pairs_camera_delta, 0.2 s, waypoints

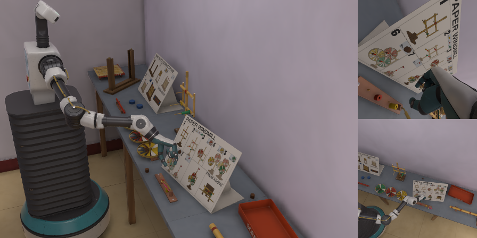R -39 198 1791, 16 98 -8, 96 -14 23, 16, tips 15 25 124, 15 69 126, 6 43 74, -10 40 66, -21 39 59. Base. Camera 1917, 1 -88 -47

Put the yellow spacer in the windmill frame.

position x=-9 y=+53 z=-24 rotation rx=-8.4 ry=-3.6 rz=-4.1 grip=-1 thumb thumb_x=+0 thumb_y=+0 thumb_z=+0 index index_x=+0 index_y=+0 index_z=-1 middle middle_x=+0 middle_y=+1 middle_z=-1 ring ring_x=+0 ring_y=+0 ring_z=-1 little little_x=+0 little_y=+0 little_z=+0 | base forward=+0 left=+0 turn_left=+0.0
